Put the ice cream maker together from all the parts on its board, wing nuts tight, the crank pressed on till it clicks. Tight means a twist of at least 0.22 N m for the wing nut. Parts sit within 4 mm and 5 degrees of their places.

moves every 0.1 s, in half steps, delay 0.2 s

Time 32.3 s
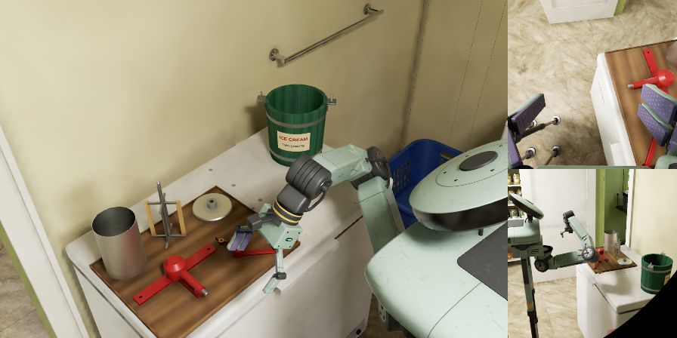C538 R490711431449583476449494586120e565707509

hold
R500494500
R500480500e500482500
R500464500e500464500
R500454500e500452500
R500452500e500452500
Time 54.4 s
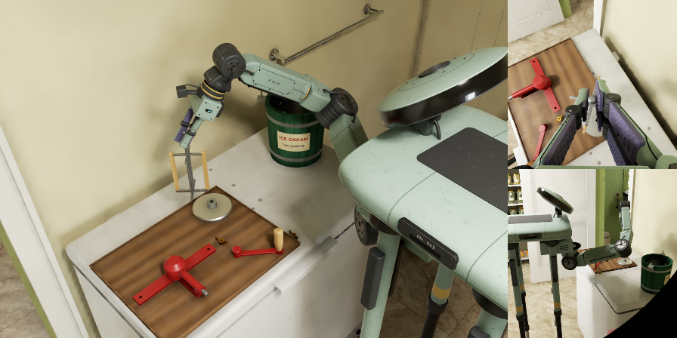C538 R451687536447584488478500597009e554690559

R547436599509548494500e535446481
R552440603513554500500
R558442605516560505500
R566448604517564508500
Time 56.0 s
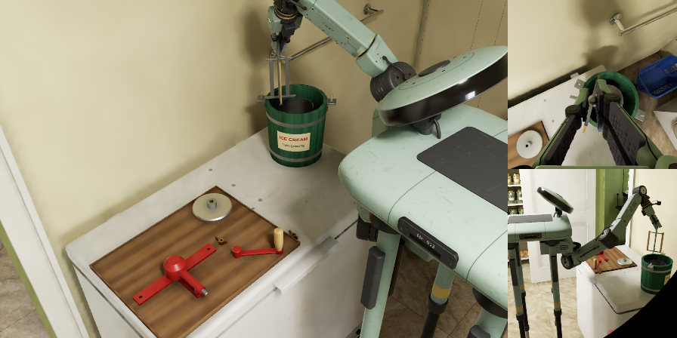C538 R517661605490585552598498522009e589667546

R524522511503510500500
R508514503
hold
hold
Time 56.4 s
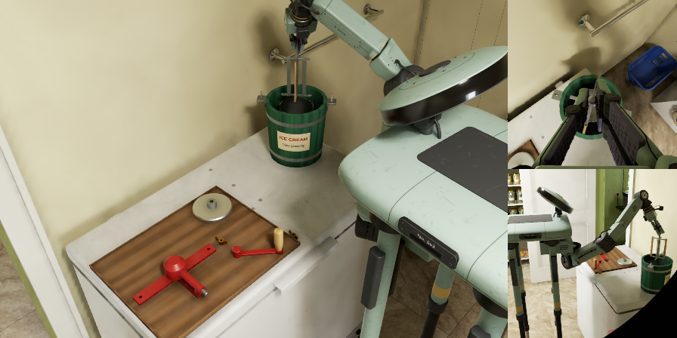C538 R527666610496583556600498510009e595670545

hold
hold
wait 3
R498522499
R498548499499500502500
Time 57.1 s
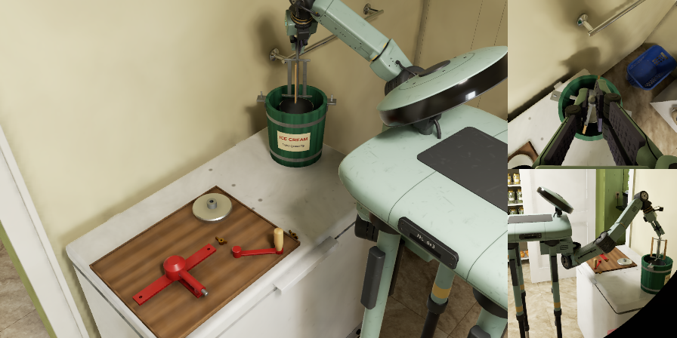C538 R526666610496583555599498510009e594670546

R500566500
R502570501
R501574498
R501574498
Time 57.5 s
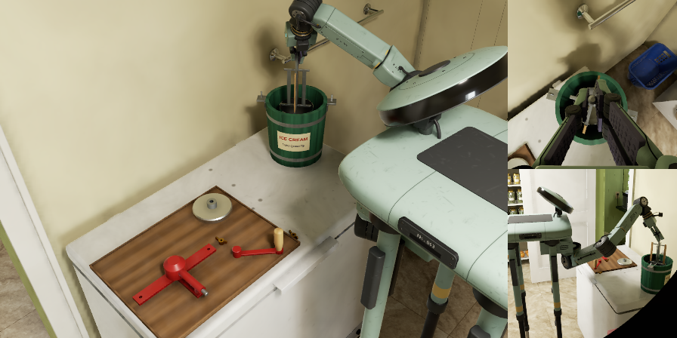C538 R526680610495583556600499510009e600676548

R500574500
R500572500e519542512
R501574498e519544512
R498570499
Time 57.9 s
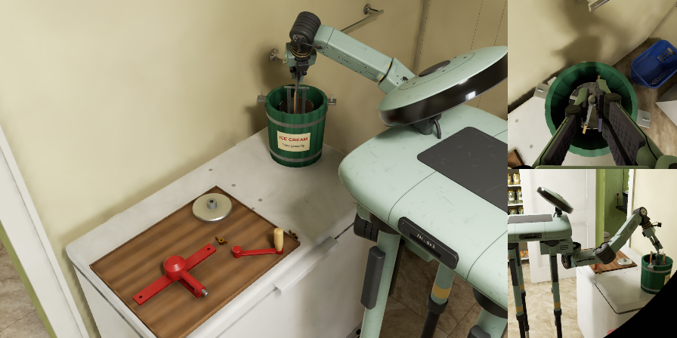C538 R526695610496583555600499510009e605685550

R500566497
R501558498
R501546498
R500534500
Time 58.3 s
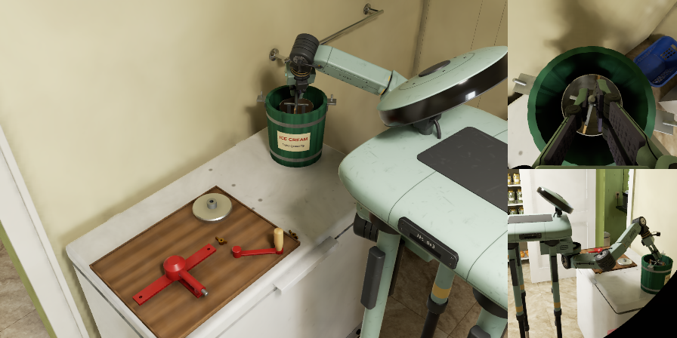C538 R526709609495583555600499510009e609692551

R500520500
R500512500
hold
hold
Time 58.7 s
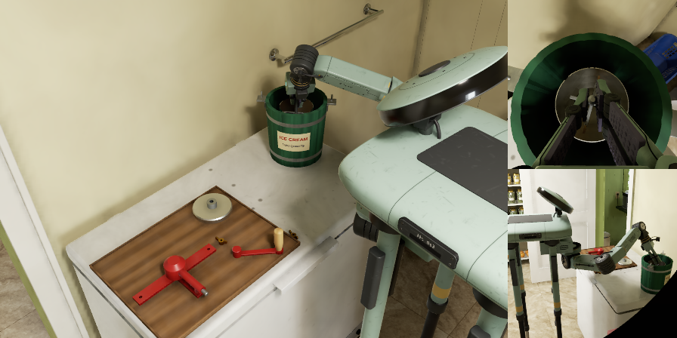C538 R526714610495583555600499510009e610695552

hold
R500498500500500500526
hold
hold
hold
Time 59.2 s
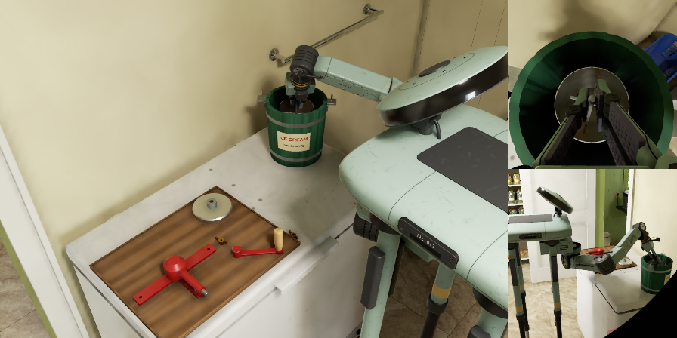C538 R526714610495583555600499510014e610695552

hold
hold
hold
hold
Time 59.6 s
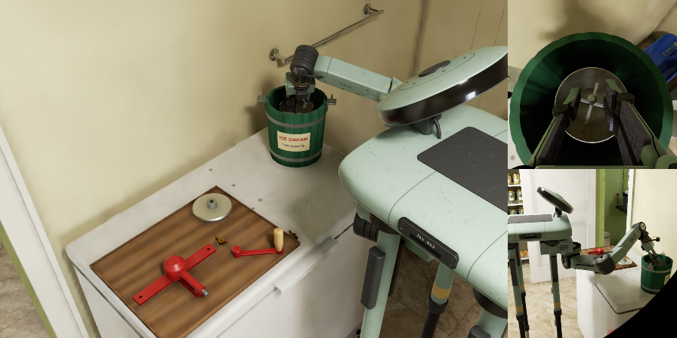C538 R526714610495583555600499510035e610695552

R501474488
R502448474500500500525
R502428464500498500500
R497428458500496500500
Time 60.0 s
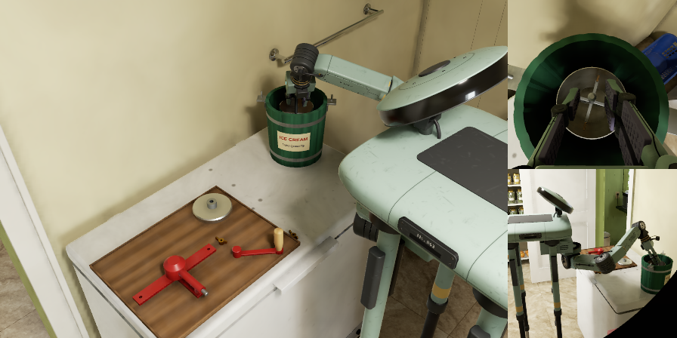C538 R526707606495583555599499510039e610692551

R479444441498490499500
R458466423496482499500
R439490408496474499500e476494509
R428510400497470500500e471504515
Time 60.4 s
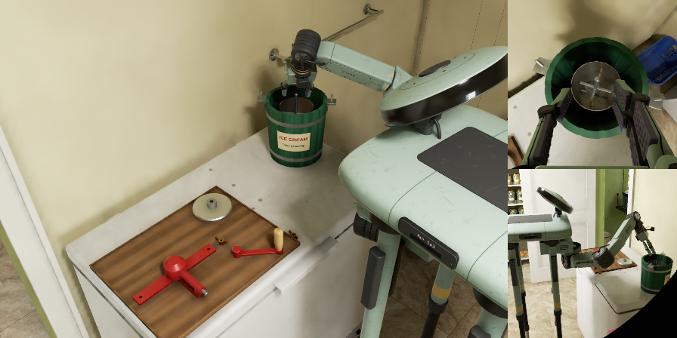C538 R523697595492584554599499517060e608685549

R423526400499466502500
R418536400499462502500
R419548408499460502500
R417558414499458502500
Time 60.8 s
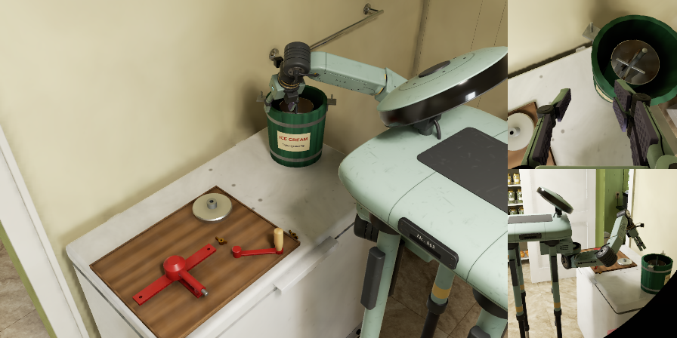C538 R505702571477584549590499543060e602687552

R420568421498458499500
R420576426498460499500e450542532
R420580426499460502500
R422578425498460503500
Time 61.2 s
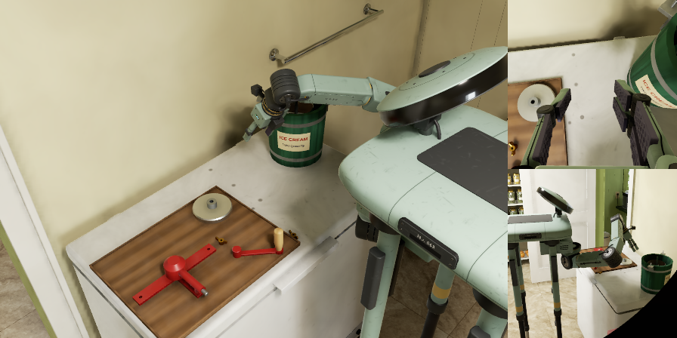C538 R488717555465584540574499567060e593692558

R424574422499464502500
R426572423500468503500
R430570431500472503500
R441560445500480503500
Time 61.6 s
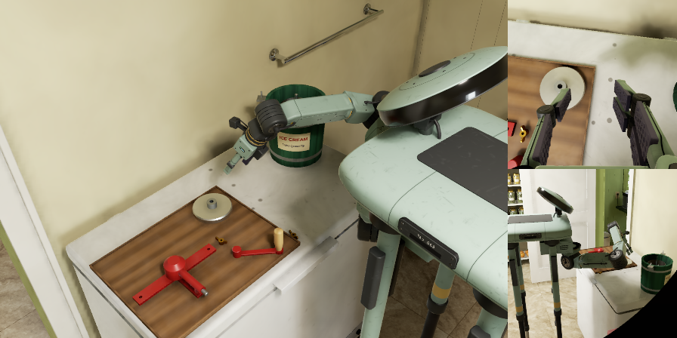C538 R474731541456584531557500582060e580699562

R457548464500488503500
R473534482500494503500
R488516496
R496506499
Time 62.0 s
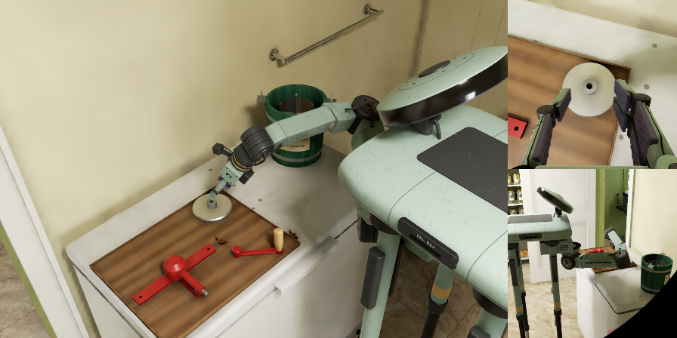C538 R465741533452583527548500587060e570703564

hold
hold
R492516507
R484532511
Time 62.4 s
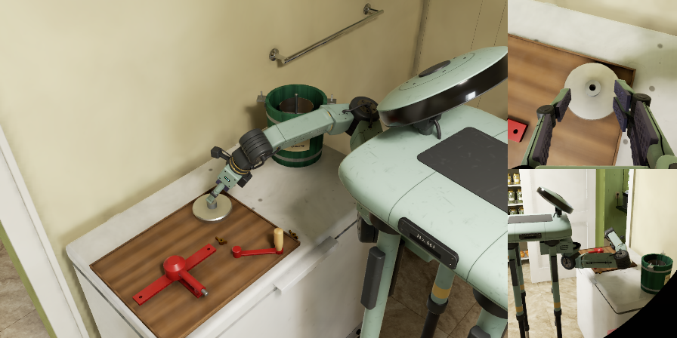C538 R464742533451583527548500588060e570703564

R480538510
R484534508
R488528509
R490522507
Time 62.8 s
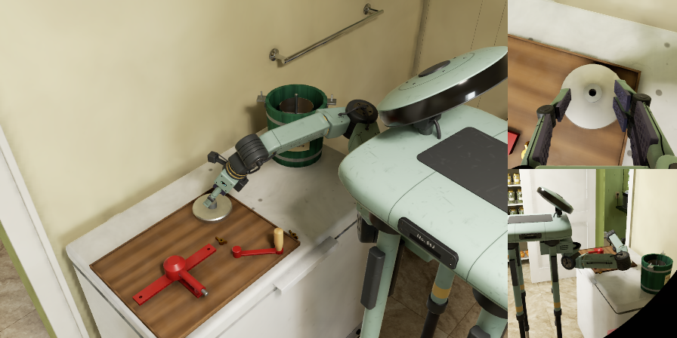C538 R461749534451583527548500588060e568707564

R493512502
R497506500500500500460
R499504502500500500460
R499504502500500500460
